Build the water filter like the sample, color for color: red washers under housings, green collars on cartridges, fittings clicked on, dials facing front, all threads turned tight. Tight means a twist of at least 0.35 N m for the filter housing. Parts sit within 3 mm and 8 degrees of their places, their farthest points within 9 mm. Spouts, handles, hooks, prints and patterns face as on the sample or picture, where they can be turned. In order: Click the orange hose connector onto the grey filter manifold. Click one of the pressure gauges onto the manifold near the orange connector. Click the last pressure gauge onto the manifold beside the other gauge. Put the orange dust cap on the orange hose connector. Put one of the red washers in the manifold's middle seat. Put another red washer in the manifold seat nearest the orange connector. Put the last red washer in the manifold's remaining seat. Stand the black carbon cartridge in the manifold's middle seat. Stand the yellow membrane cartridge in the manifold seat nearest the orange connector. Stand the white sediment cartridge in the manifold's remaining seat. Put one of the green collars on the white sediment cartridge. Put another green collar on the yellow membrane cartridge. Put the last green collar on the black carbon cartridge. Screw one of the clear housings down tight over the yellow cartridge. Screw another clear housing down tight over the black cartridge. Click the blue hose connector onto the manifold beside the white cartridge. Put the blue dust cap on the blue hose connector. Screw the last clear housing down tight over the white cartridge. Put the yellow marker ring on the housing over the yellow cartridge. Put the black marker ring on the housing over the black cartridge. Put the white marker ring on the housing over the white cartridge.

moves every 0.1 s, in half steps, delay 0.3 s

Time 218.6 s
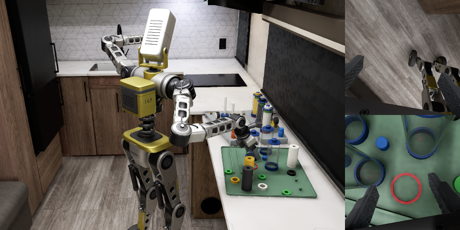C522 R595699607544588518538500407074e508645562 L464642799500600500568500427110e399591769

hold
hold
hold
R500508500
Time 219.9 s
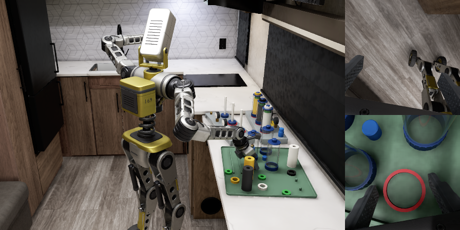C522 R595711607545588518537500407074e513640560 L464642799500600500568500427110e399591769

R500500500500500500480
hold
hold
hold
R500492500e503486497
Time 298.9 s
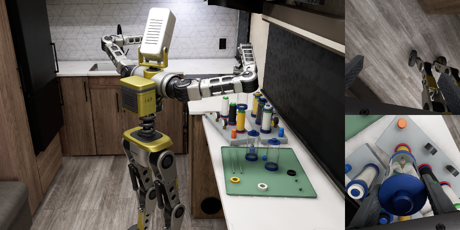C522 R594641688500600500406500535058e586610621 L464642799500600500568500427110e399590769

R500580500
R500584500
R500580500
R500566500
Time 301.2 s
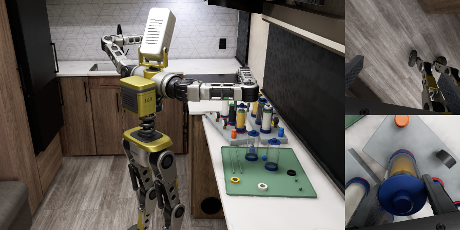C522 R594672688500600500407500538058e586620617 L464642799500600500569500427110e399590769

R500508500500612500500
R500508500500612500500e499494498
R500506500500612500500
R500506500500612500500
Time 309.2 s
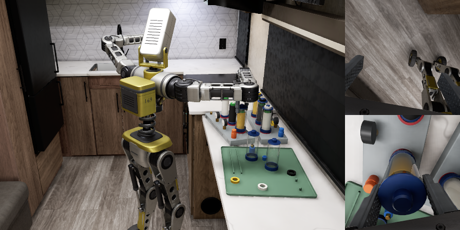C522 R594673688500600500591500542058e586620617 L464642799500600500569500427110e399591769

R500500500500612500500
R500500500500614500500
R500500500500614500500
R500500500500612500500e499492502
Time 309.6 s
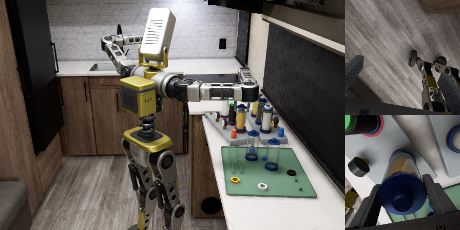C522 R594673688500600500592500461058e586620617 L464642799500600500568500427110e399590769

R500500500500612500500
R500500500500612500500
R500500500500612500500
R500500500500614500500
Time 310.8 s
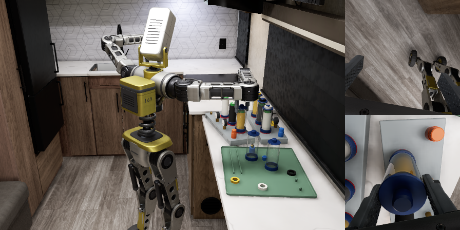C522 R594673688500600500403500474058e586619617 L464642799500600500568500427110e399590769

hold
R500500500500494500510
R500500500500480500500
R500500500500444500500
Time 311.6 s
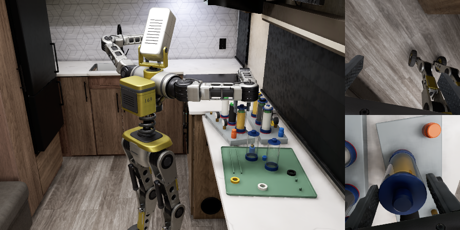C522 R594673688500600500414500449068e586620617 L464642799500600500568500427110e399590769

R500500500500388500500
R500500500500386500500
R500500500500386500500e499494498
R500500500500388500500
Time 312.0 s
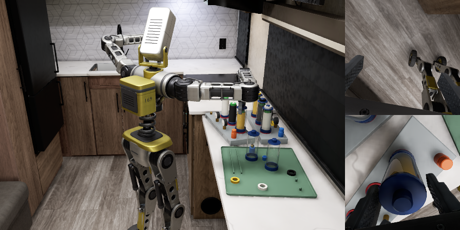C522 R594673688500600500480500402068e586620617 L464642799500600500568500427110e399590769

R500498500500388500500
R500500500500388500500
R500500500500388500500
R500500500500386500500
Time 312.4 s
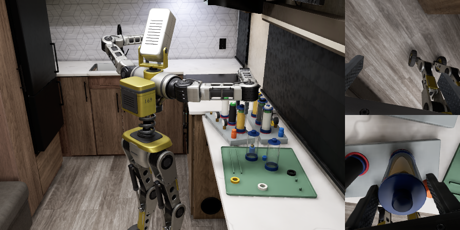C522 R594673688500600500559500419068e586620617 L464642799500600500569500427110e399591769

R500500500500386500500e500498500
R500500500500388500500
R500500500500388500500
R500502500500388500500
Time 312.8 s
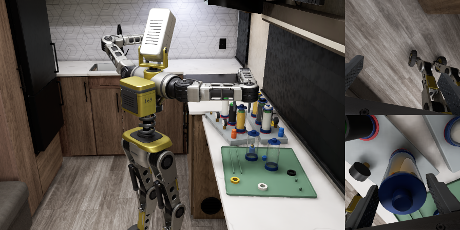C522 R594673688500600499600500490068e586620617 L464642799500600500568500427110e399591769

R500500500500388500500
R500500500499388502500e500498500
R500500500499386502500
R500500500500386500500
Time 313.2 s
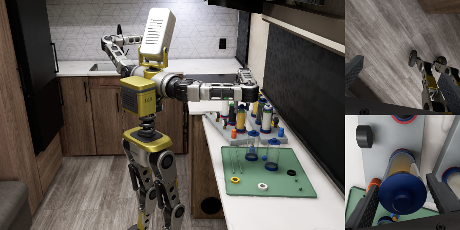C522 R594673688501600500575500567068e586621617 L464642799500600500568500427110e399590769

R500500500500388500500
R500500500500388500500e499496498
R500500500500388500500
R500498500500388500500
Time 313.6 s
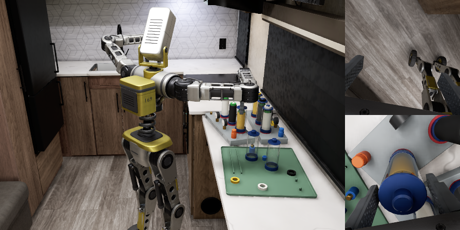C522 R594673688500600500501500600068e586621617 L464642799500600500568500427110e399590769

R500500500500386500500
R500502500500386500500
R500500500500396500500
R500500500500434500500e500496500
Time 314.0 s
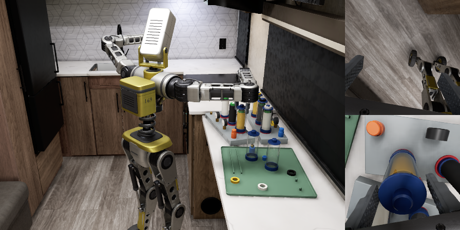C522 R594673688500600500426500568068e586621617 L464642799500600500568500427110e399591769

hold
R500500500500496500500
hold
hold
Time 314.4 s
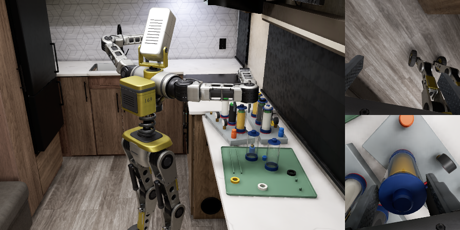C522 R594673688500600500403500524068e586621617 L464642799500600500568500427110e399590769

R500500500500508500488
R500500500500520500500
R500500500500556500500
R500500500500592500500
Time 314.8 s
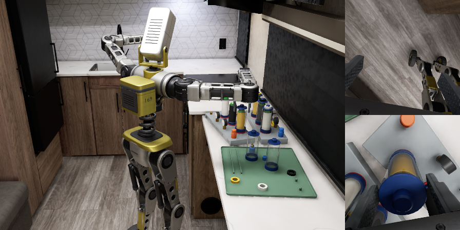C522 R594673688500600500403500525067e586621617 L464642799500600500568500427110e399590769

R500500500500608500500
R502500501500612500500e499494502
R502500501500614500500
R502500501500614500500
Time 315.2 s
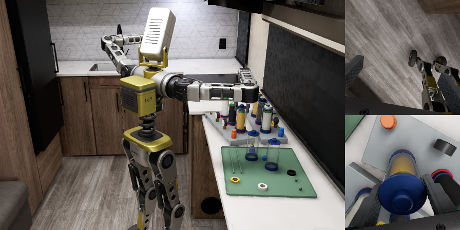C522 R594673688500600500433500574058e586621617 L464642799500600500569500427110e399590769

R502500501500612500500
R500500500500612500497
R501500498500612500500
R501500498500612500500e499492498
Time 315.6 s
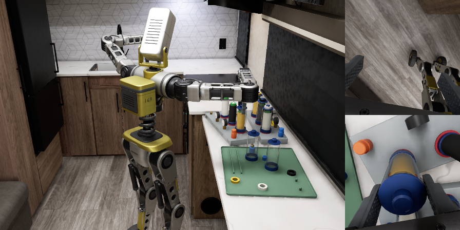C522 R594673688500600500510500600058e586621617 L464642799500600500568500427110e399590769

R501500498500614500500
R501500498500614500500
R501500498500612500500
R501500498500612500500
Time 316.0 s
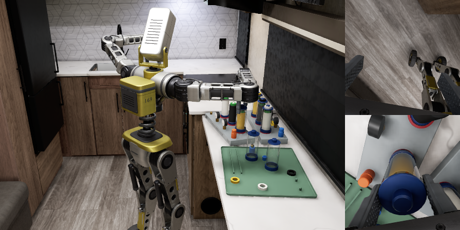C522 R594673688500600500580500560058e586620617 L464642799500600500569500427110e399591769

R501500498500614500500
R501500498500614500500e499492502
R501500498500612500500
R501500498500612500500
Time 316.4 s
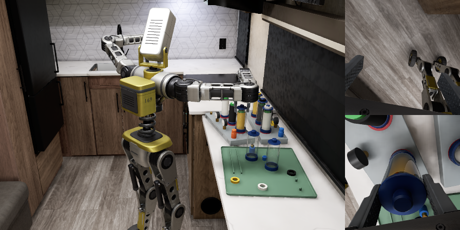C522 R594673689500600500598500481058e586621617 L464642799500600500569500427110e399590769

R501500498500612500500
R500500500500612500500
R500500500500614500500
R500500500500614500500
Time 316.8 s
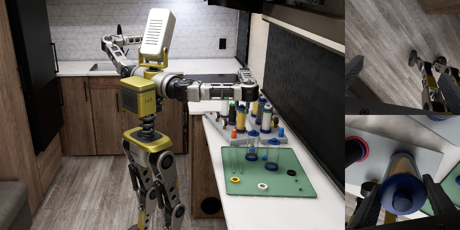C522 R594673688500600500552500415058e586620617 L464642799500600500568500427110e399591769

R500500500500612500500e500496500
R500500500500612500500
R500500500500612500500
R500500500500612500500
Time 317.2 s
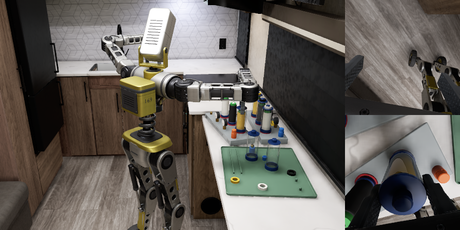C522 R594674688500600500472500404058e586620617 L464642799500600500568500427110e399590769

R500500500500614500500e499498496
R500500500500606500500
R500500500500566500500
R500500500500524500500
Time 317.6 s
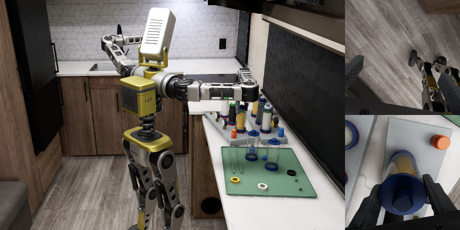C522 R594674688500600500410500456058e586620617 L464642799500600500568500427110e399590769

hold
hold
R500500500500492500510
R500500500500480500500
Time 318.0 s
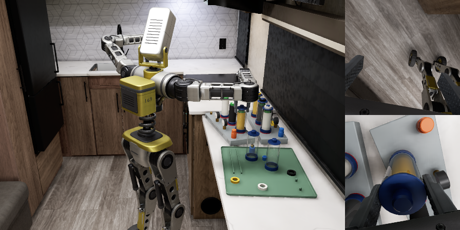C522 R594674688500600500401500485058e586620617 L464642799500600500568500427110e399590769

R500500500500446500500
R500500500500412500500
R500500500500396500500e499496496
R500500500500392500500
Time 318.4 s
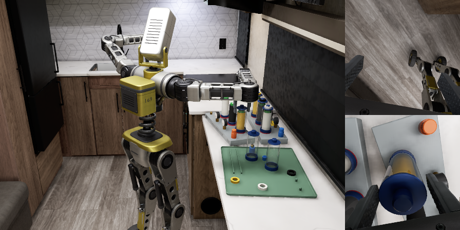C522 R594674688500600500406500466068e586620617 L464642799500600500568500427110e399590769

R500498500500390500500
R500500500500390500500
R500500500500392500500
R500500500500392500500
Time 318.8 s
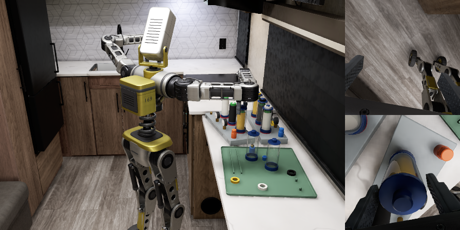C522 R594674688500600500458500409068e586620617 L464642799500600500568500427110e399590769

R500500500500392500500e499494498
R500500500500392500500
R500500500500392500500
R500500500500392500500
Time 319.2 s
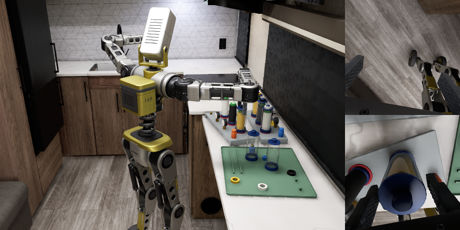C522 R594674688500600500536500407068e586620617 L464642799500600500569500427110e399590769

R500500500500392500500
R500500500500390500500
R500500500500390500500
R500500500500392500500e499492502
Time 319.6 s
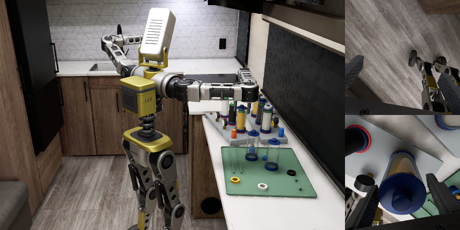C522 R594674688500600500592500461068e586621617 L464642799500600500569500427110e399590769

R500500500500392500500
R500500500500392500500
R500500500500392500500
R500500500500392500500
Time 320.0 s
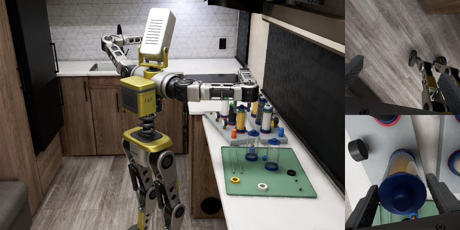C522 R594674688500600500592500539068e586620617 L464642799500600500568500427110e399591769

R500500500500392500500
R500500500500392500500
R500500500500392500500e500498500
R500500500500390500500
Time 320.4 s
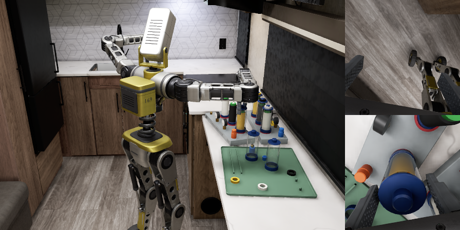C522 R594674688500600500536500593068e586621617 L464642799500600500568500427110e399591769

R500500500500390500500
R500500500500392500500
R500500500500392500500
R500500500500400500500e499496502
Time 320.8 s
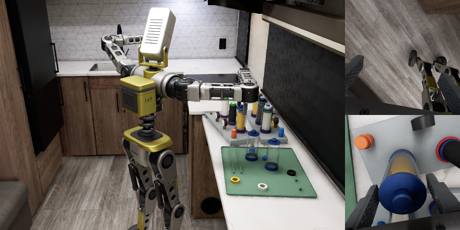C522 R594674688500600500457500591068e586621617 L464642799500600500568500427110e399590769

R500500500500436500500
hold
R500500500500496500500
hold
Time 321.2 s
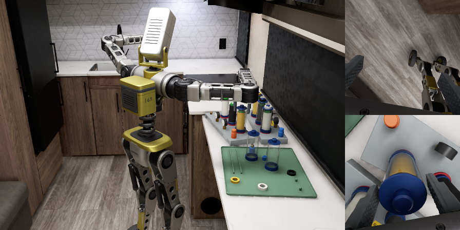C522 R594674688500600500411500545068e586621617 L464642799500600500569500427110e399590769

hold
R500500500500508500488
R500500500500520500500
R500500500500554500500
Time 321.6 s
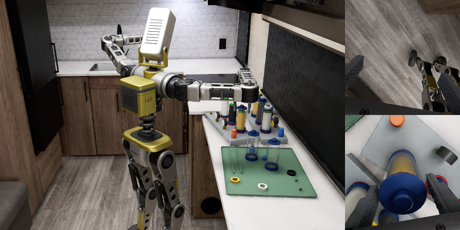C522 R594674688500600500410500543068e586621617 L464642799500600500569500427110e399590769

R501500498498590499500
R501500498498606499497
R500500500500610500500e499492502
R500500500500610500500
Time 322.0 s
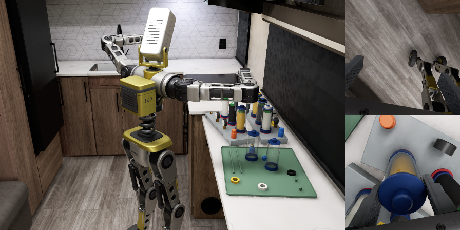C522 R594674688500600500432500574059e586621617 L464642799500600500569500427110e399590769

R500500500500610500500
R500500500500608500500
R500500500500608500500
R500500500500610500500
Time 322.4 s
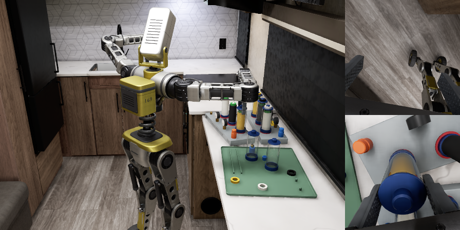C522 R594674688500600500507500600059e586621617 L464642799500600500568500427110e399590769

R500500500500610500500
R500500500500610500500e499492502
R500500500500610500500
R500500500500610500500
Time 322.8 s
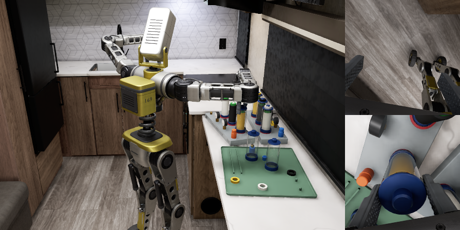C522 R594674688500600500577500564059e586621617 L464642799500600500568500427110e399590769

R500500500500610500500
R500500500500610500500
R500500500500610500500
R500500500500608500500
